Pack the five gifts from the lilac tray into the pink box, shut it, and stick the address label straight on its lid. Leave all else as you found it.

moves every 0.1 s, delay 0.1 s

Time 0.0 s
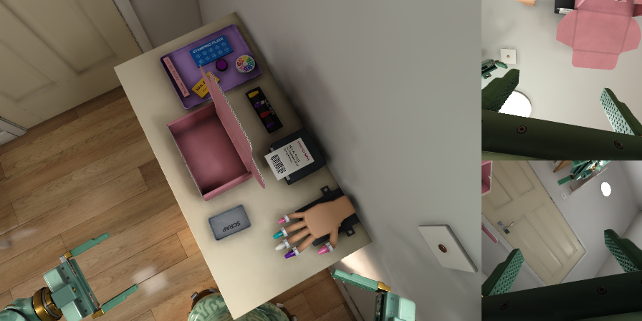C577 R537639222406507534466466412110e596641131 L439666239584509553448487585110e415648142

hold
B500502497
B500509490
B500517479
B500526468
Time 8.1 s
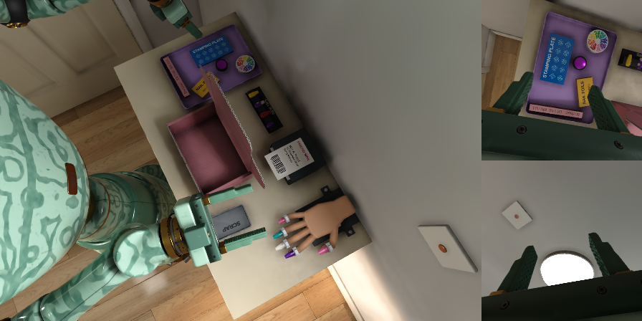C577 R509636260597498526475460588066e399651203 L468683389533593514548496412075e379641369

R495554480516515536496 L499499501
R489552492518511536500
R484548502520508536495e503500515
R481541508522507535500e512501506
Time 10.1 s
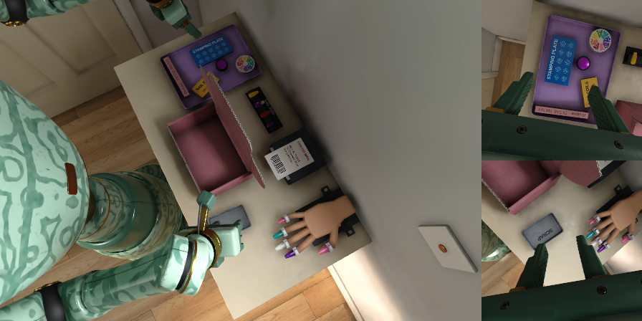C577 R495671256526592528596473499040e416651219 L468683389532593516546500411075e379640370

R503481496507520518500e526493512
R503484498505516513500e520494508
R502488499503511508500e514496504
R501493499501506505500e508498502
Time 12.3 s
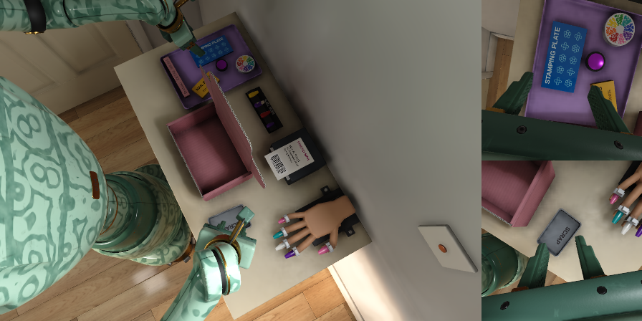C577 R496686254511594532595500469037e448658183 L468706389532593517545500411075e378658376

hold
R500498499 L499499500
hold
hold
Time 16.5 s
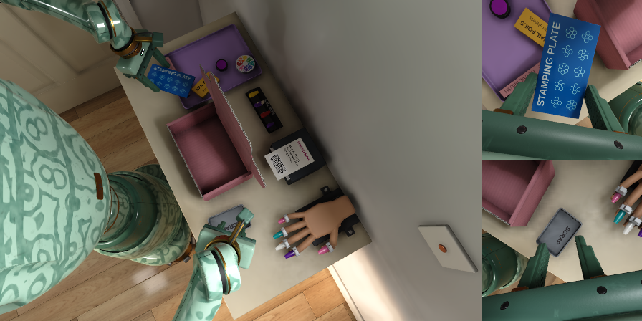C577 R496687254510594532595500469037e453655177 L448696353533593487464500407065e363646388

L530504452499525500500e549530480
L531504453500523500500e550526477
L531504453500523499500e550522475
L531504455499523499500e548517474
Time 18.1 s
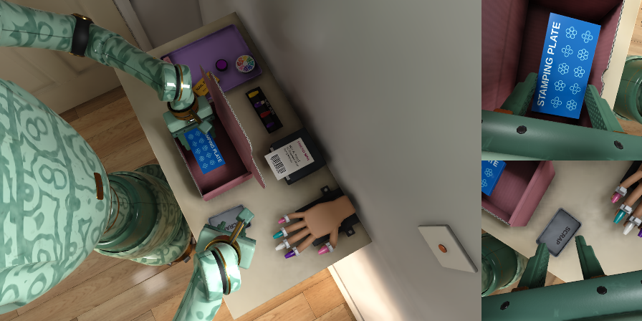C577 R496687254510594532595500469037e453655177 L475704312516594469411500454065e404665366

L504532503
L502525502
L501518501
L500514501
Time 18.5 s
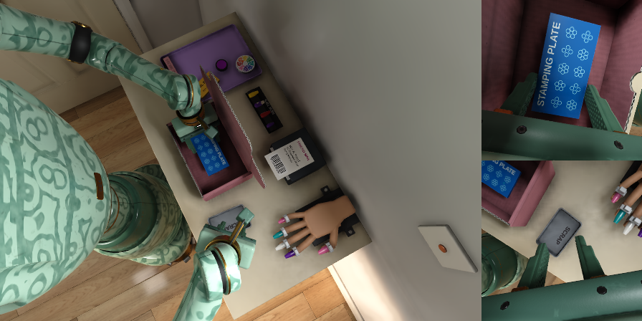C577 R496687254510594532595500469037e453655177 L477717313516594469411500454065e403667363

L500512501e497503494
L500511500500500500513
L500507500
hold
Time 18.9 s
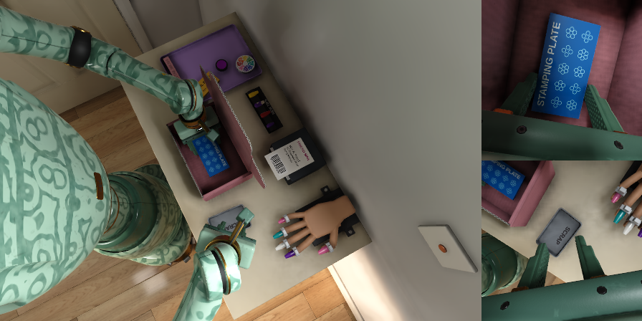C577 R496687254510594532595500469037e453655177 L477723313516594469411500454066e402668360

hold
hold
hold
L499491499
L498481499
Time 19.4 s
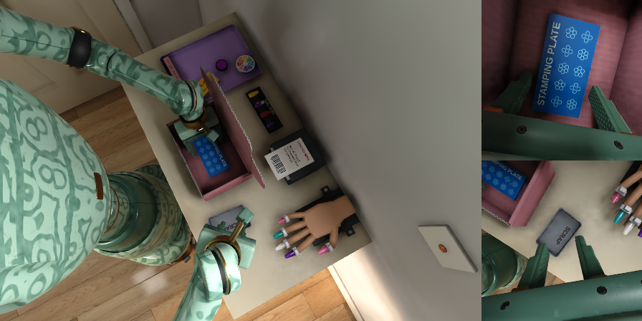C577 R496687254510594532595500469037e453655177 L477723314516594469411500454078e402668360

L498468499
L496458499
L493454504499499500500
L490458511499497500500
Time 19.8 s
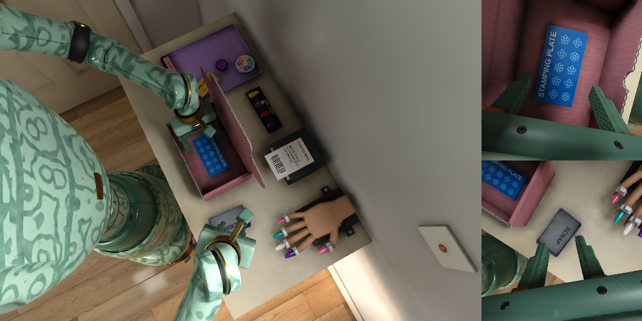C577 R496687254510594532595500469037e453655177 L476711313516594469411500454078e403666364

L485474526500491500500e483491523
L480490540500485500497e467491524
L477500547499482500500e458488526
L478503548500482500500e457484525
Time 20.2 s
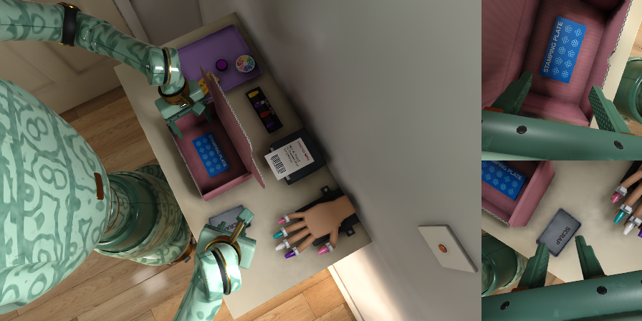C577 R496687254510594532595500469037e453655177 L470699323521593471418500443077e396662374

L479504548500482500500e458482522
L480504548500482500500e460480519
L486505551500480500500e466482515
L495506552500478500496e475486509
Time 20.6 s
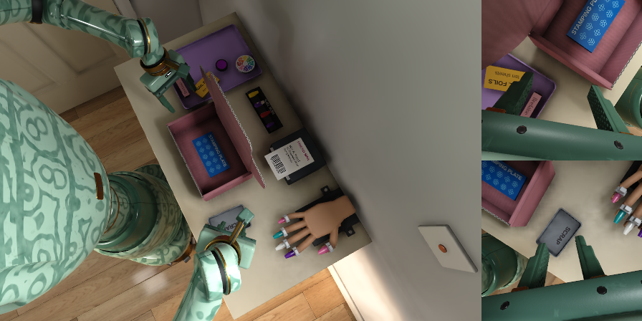C577 R496687254510594532595500469037e453655177 L461701344528593476436500423075e378655383

L510507549500476500500
L524508544501476499500
L536509535501477499500
L544508528501479499500
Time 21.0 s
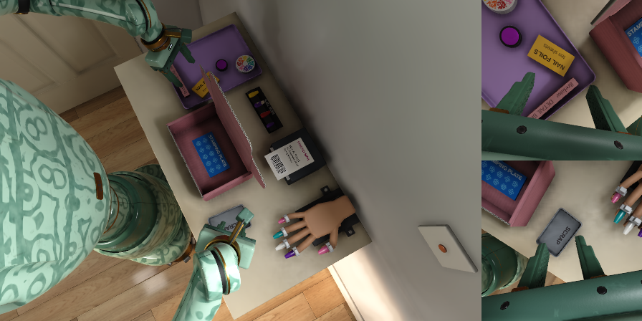C577 R496687254511594532595500469037e453655177 L464704365535593487465500406071e373652385

L549507521500481500500
L550507517500483500496e547516481
L549506515501484499500
L545506513501485499500
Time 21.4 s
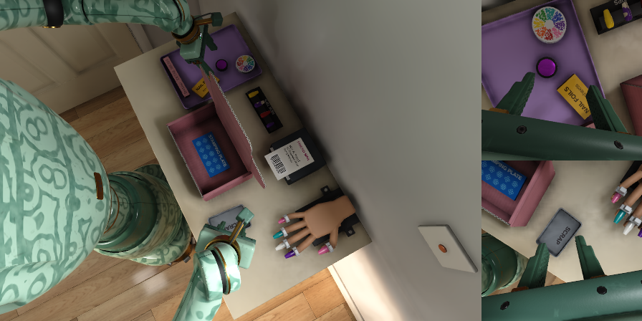C577 R496687254510594532595500469037e453655177 L483707376538593497494499400068e390659379

L536504510501488499500
L525502506501492499500
L513500503
hold
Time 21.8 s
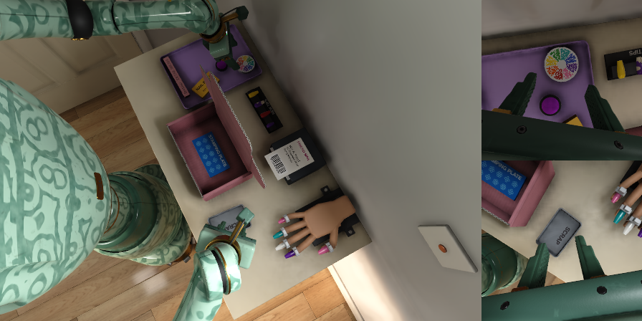C577 R496687254510594532595500469037e453655177 L498709381538592504512500401067e405660374

L501499499500500500500
hold
hold
L505507500
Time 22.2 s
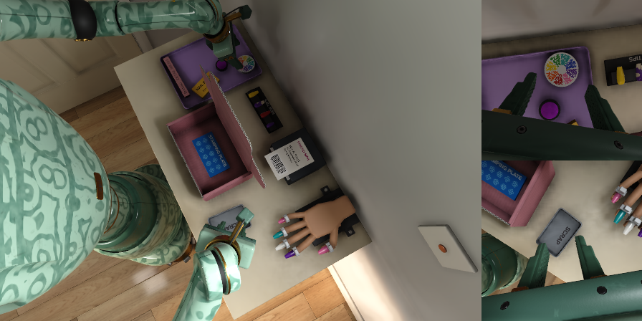C577 R496687254510594532595500469037e453655177 L500709381538592504512500401067e406660373

L510514501
L513518502
L513519502
L509517502
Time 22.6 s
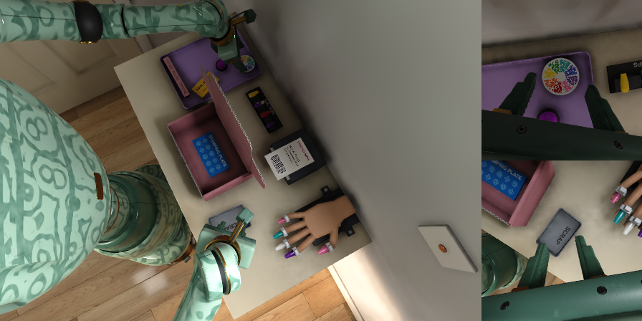C577 R496687254510594532595500469037e453655177 L503715381538592504512500401067e410660371

L504514501
L501512500
L500511500
L500506500
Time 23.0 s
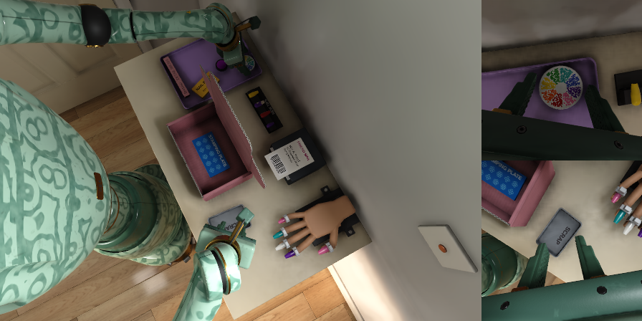C577 R496687254510594532595500469037e453655177 L506721382538592504512500401067e414660369

hold
hold
L499500500500500500496
hold
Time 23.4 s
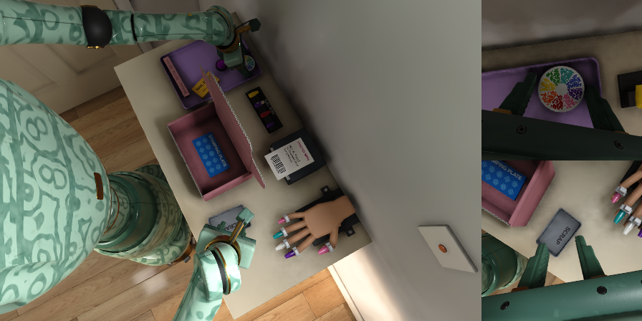C577 R496687254510594532595500469037e453655177 L506723382538592504512500401067e414660368

L500500500500500500496
hold
L500499499500500500496
hold
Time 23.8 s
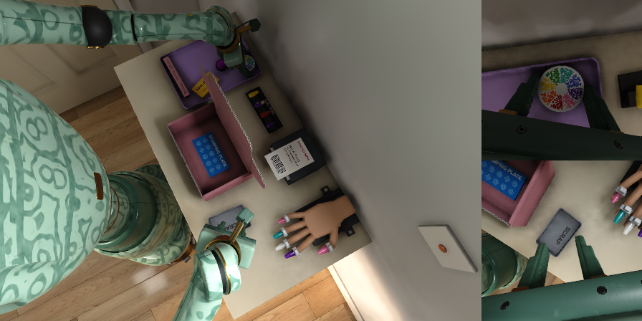C577 R496687254510594532595500469037e453655177 L506723382538592504512500401059e414660368

L500499500500500500496
L500500500
hold
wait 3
L499491500
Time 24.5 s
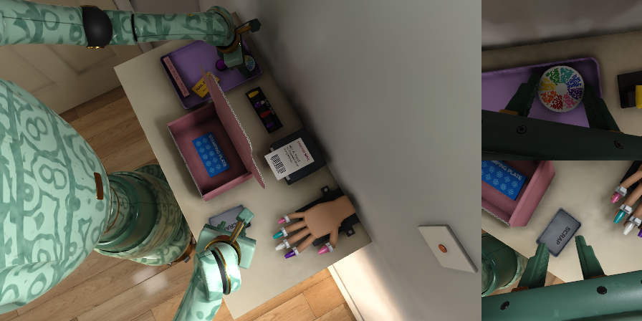C577 R496687254510594532595500469037e453655177 L506723381538592504512500401058e414660368

L497481500
L490472500500499500500
L480470501
L467475501500497500500
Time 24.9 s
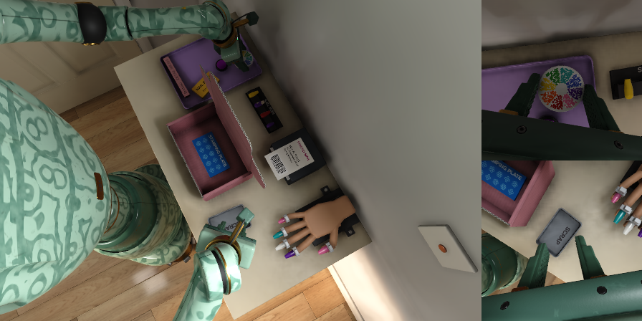C577 R496687254510594532595500469037e453655177 L503715381538592505513500401058e411660370

L456482501500496500500
L450486497500496500500
L450486492499496500500
L453485483499495501500
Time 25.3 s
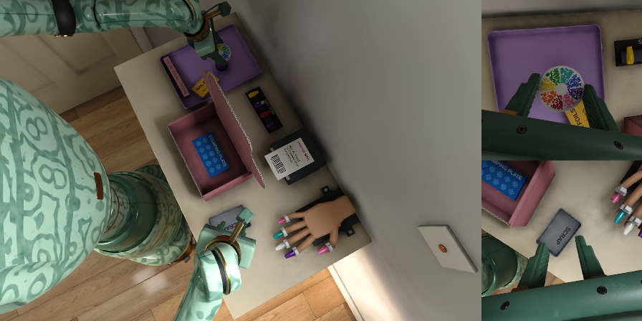C577 R496687254510594532595500469037e453655177 L485707381539592508518500402058e394661376

L457484476500495501500e463500499
L463484469500496501500
L468485463500496501500
L478488456500496500500
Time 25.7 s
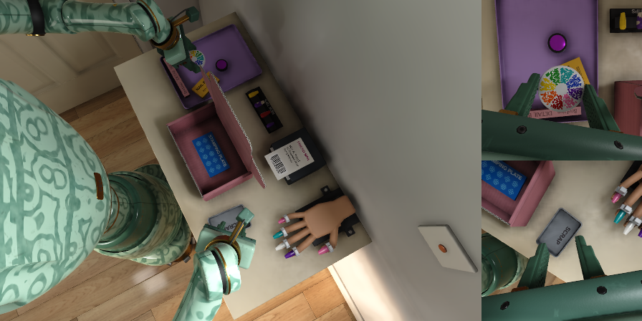C577 R496687254510594532595500469037e453655177 L468700370538592510525500403058e377660377

L488491451499496500500
L498494449499495501500
L506497449500495500500
L513500449500495500500
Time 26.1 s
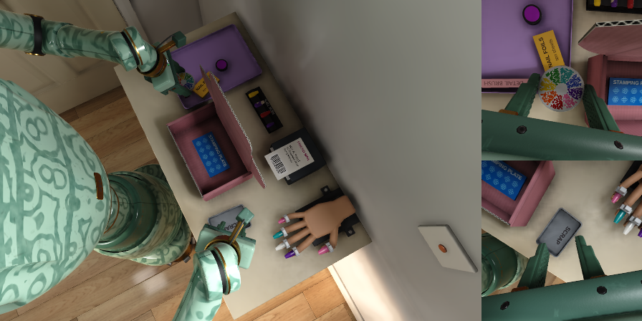C577 R496687254510594532595500469037e453655177 L464697350537592512532500405058e377666368

L516502450500495500500
L518502451500496500500
L519502452500496500500
L519502452500496499500
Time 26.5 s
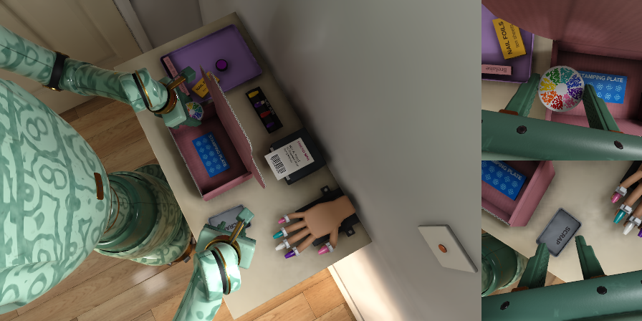C577 R496687254510594532595500469037e453655177 L471698329535592515538500408058e388674348

L518503452500496499500
L517503454500497500500e523499467
L516502458499497500500e522497472
L513501468499497499500e516496478
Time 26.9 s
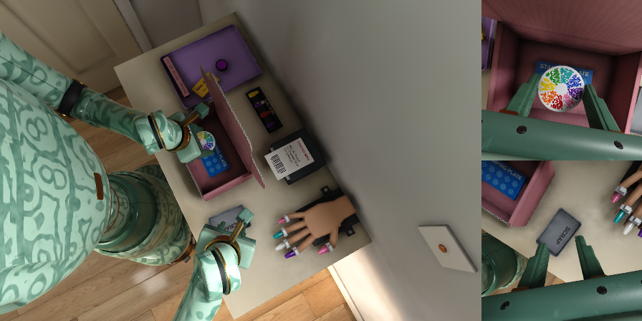C577 R496687254511594532595500469037e453655177 L478699309534592518543501410058e398675331

L509501478e511497485
L504500488e506498493
L500500496500500500500e502499498
hold
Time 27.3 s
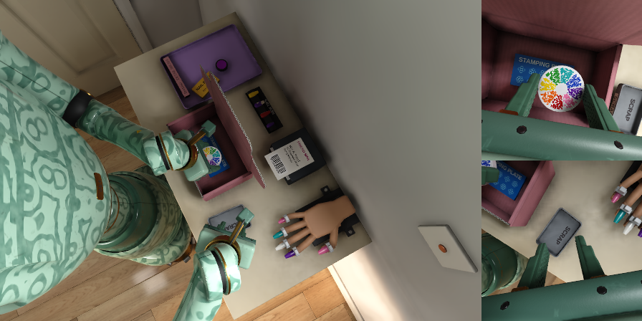C577 R496687254510594532595500469037e453655177 L482700301535592518546500411058e403674324

hold
L501508502
L502518502
L503529503
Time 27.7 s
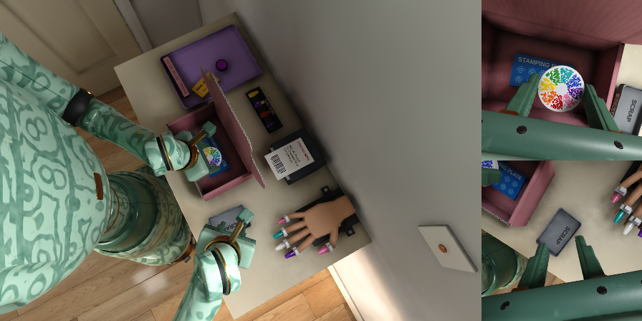C577 R496687254510594532595500469037e453655177 L482702301534592518546500411058e403674325

L503534503
L503530503
L502522502e504499512
L500516501
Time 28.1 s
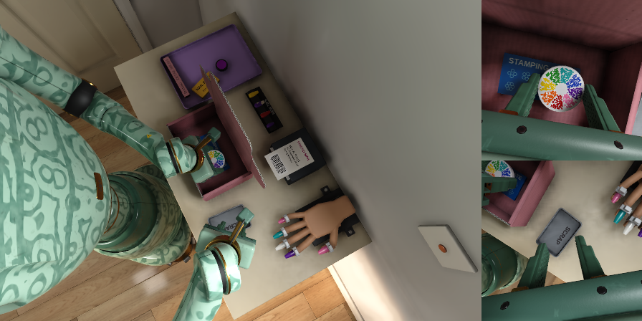C577 R496687254510594532595500469037e453655177 L484715302535592518546500411058e404674331

L500513501
L500513500
L500511500500500500514
L499506500
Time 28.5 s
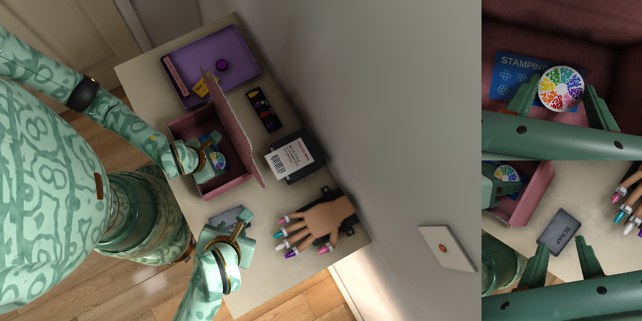C577 R496687254510594532595500469037e453655177 L484721302535592518546500411060e405674333

L499502500
hold
hold
hold
L499490500
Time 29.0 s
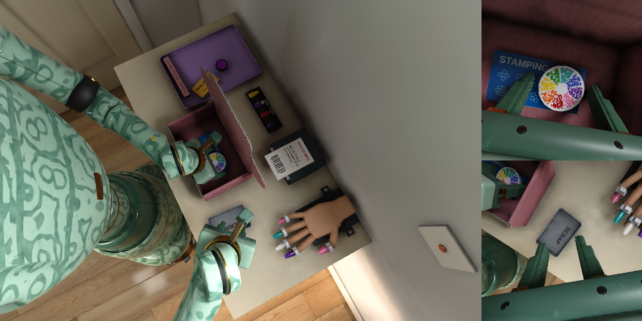C577 R496687254510594532595500469037e453655177 L484722302535592518546500411072e405674334

L498479499
L497465498e497501490
L496455499e497501486
L493455507500504500500
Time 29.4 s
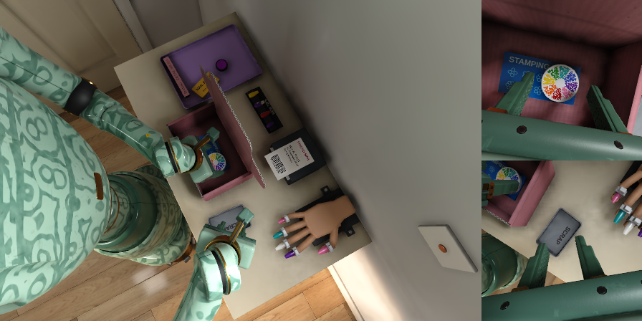C577 R496687254510594532595500469037e453655177 L483711302535592517545500411072e404674331

L488462518500509500503
L484476532500515500500
L481490544500520500503e479499552
L479496549500523500500e476492568
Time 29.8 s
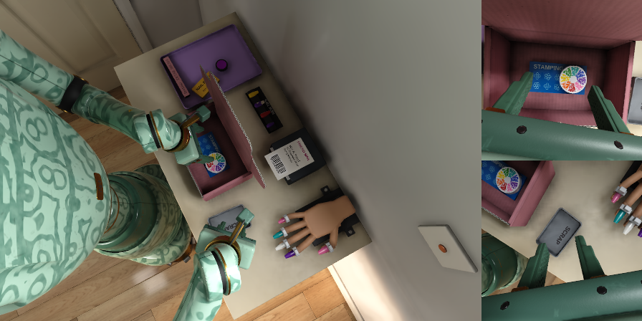C577 R496687254510594532595500469037e453655177 L477698311538592511530499405079e399675334

L478497550500523500503e473484572
L478497550500524500500
L479498549500524500503
L482500545500526500500
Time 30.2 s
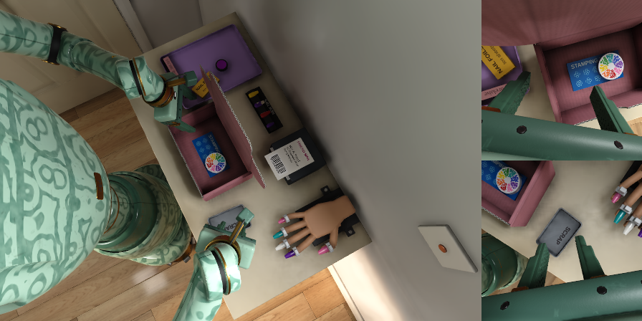C577 R496687254510594532595500469037e453655177 L468696332540592498496499400085e387669363

L487503542500527500503
L492508542500525500500e482465537
L498514543500523500500e488473526
L506520541500522499500e499483515
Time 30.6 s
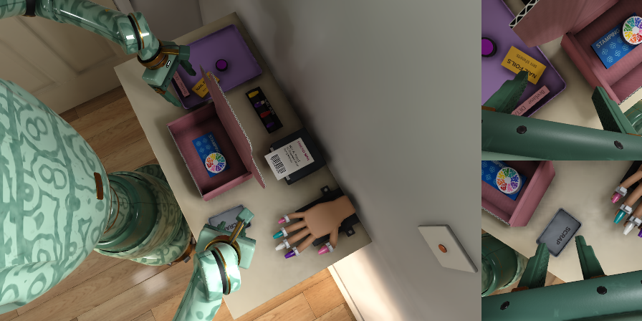C577 R496687254510594532595500469037e453655177 L464699350536592483459500409088e377653385

L512524537500520499503e509493507
L513522527500516499500
R500500500 L511516515500511500500
L506508506501506500500
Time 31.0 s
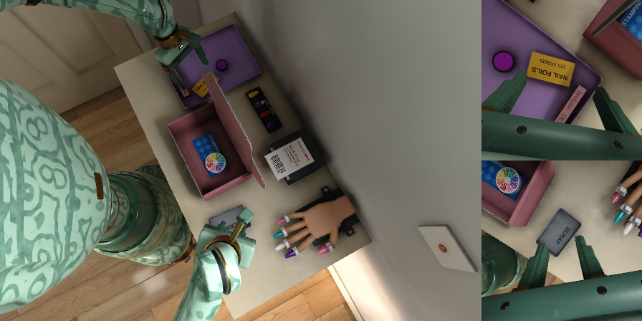C577 R496687254510594532595500469037e453655177 L468708364531591474437499423091e379649389

L502503501
hold
L500499500500500500500
hold
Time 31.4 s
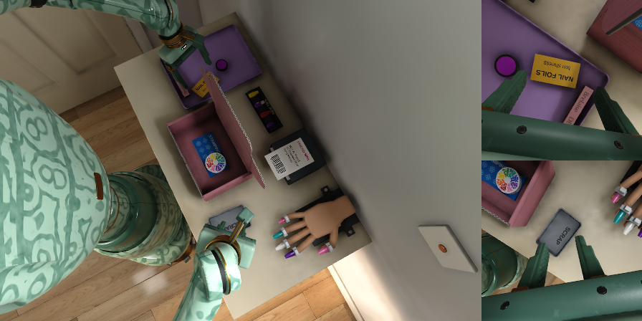C577 R496687254510594532595500469037e453655177 L470709365530592473434500425091e381650389

hold
L504507498
L509515497
L512519496
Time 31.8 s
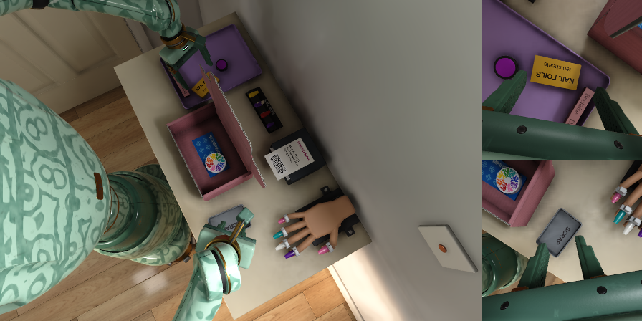C577 R496687254510594532595500469037e453655177 L471711365530592473434500425091e382650388

L512520496
L508517497
L504514498
L501512499
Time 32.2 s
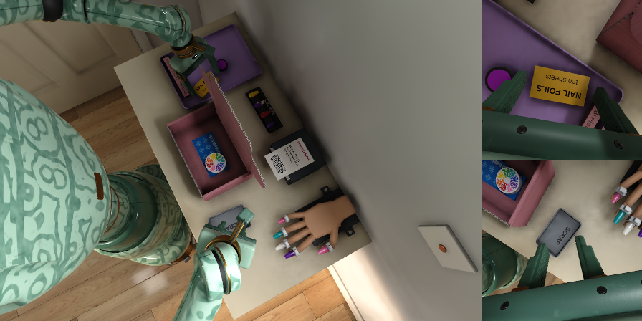C577 R496687254510594532595500469037e453655177 L475719363530592473434499425091e387655383

L500511500
L500507500
L500502500
hold
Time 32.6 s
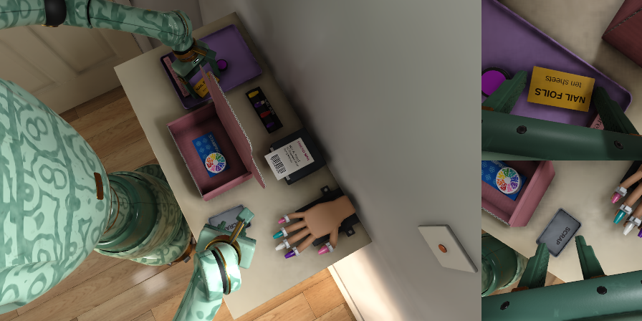C577 R496687254510594532595500469037e453655177 L475723363530591473434500425091e388657381

L499499500500500500496
L500499500
L500499500500500500496
hold
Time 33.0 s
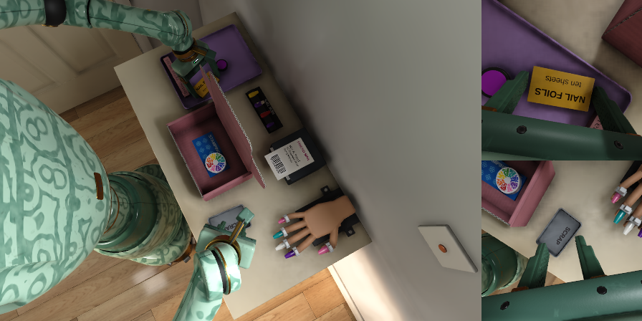C577 R496687254510594532595500469037e453655177 L475723363530592473434500425082e388657381

L500500500500500500496
hold
L500500500500500500496
hold
L499500500500500500496
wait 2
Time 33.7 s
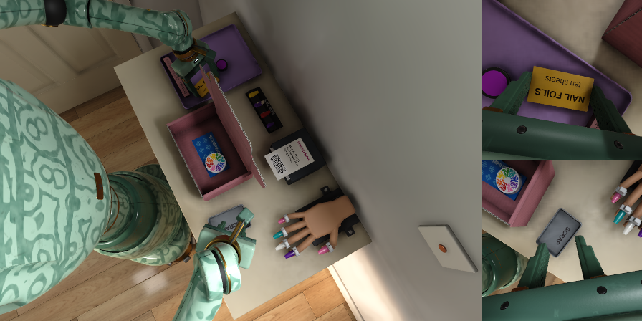C577 R496687254510594532595500469037e453655177 L475723363530591473434500425079e388657381

hold
L500500500500500500506
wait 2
L500491500
L499480500
L492468502e490487513
L484461501500502500500e483482518
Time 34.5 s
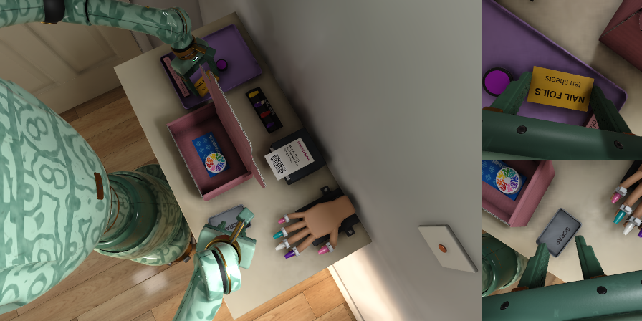C577 R496687254510594532595500469037e453655177 L475719363530592473434500425079e387656383

L472464490500505500500
L464470478499508500500
L465474467499509500500
L473478459499510501500
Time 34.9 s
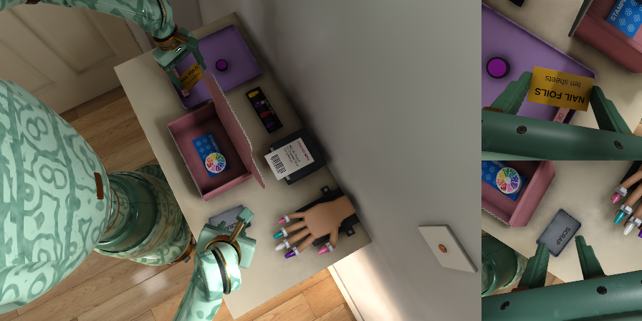C577 R496687254510594532595500469037e454655177 L465704359529591472430501429079e378647391

L488485452499511501500
L504492449499511500500e522523484
L516497448500510500500e533531475
L523501450500510500500e540530471
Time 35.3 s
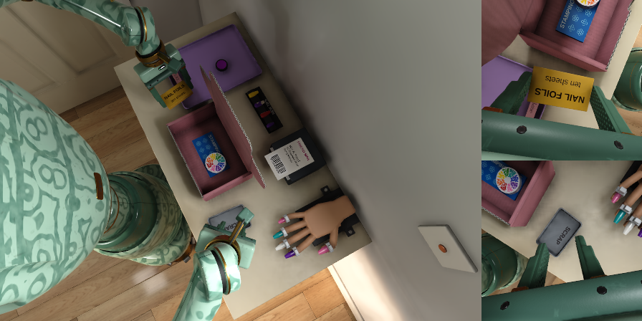C577 R496687254510594532595500469037e453655177 L459698340524591468420500440079e380649389

L526503453500509500500
L525503457500507500500
L520502467500506499500
L513501477500504499500
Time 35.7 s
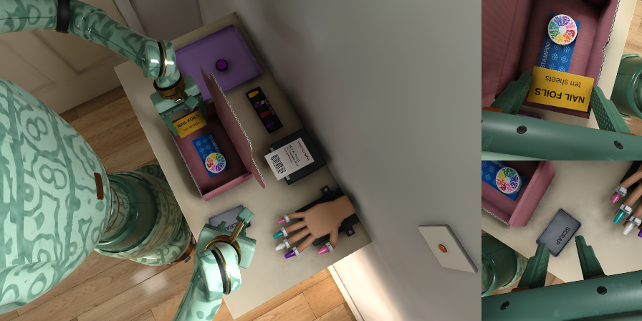C577 R496687254510594532595500469037e453655177 L469699320519592465413499451079e397660377

L506501489
L502500497
hold
hold
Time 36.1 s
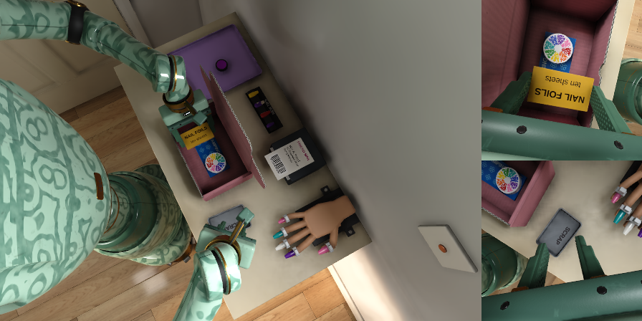C577 R496687254510594532595500469037e453655177 L473700314519592464411500454079e403662373

L501508501
L502518502
L504528502
L505533503e494509488
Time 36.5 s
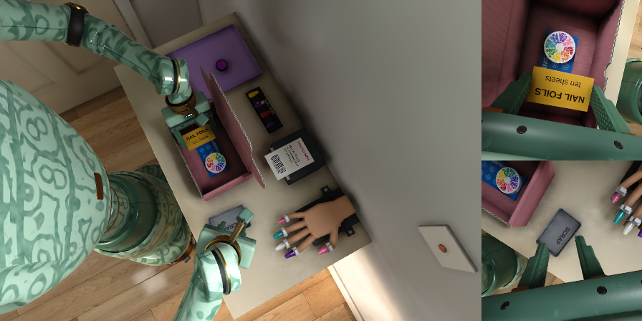C577 R496687254510594532595500469037e453655177 L474705315519592464411500454079e402662372

L504530502e495508488
L502522502e496505492
L501516501500500500500e498503495
L501513501e499503495
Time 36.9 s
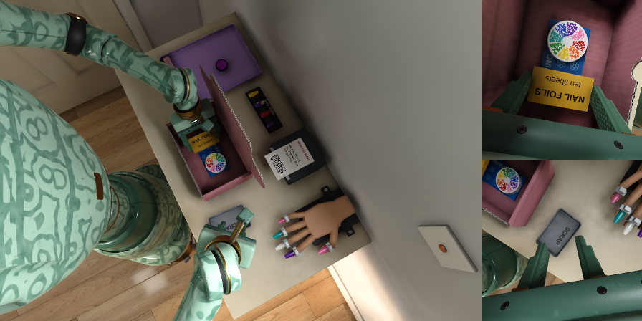C577 R496687254510594532595500469037e453655177 L475716316518592464411500454079e400665367

L501512500
L500511500500500499513
L499507500
L499502500500500500500
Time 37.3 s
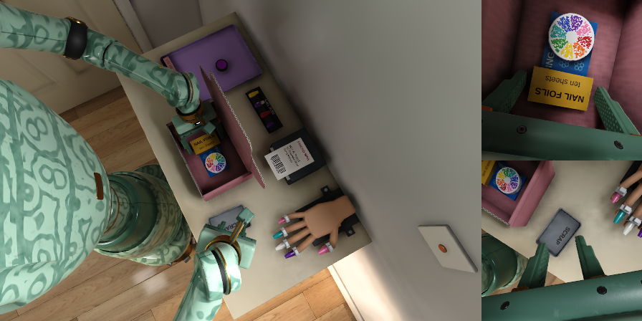C577 R496687254510594532595500469037e453655177 L476722316519591464411500454091e400666365

hold
L500499500
hold
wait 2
L499491500
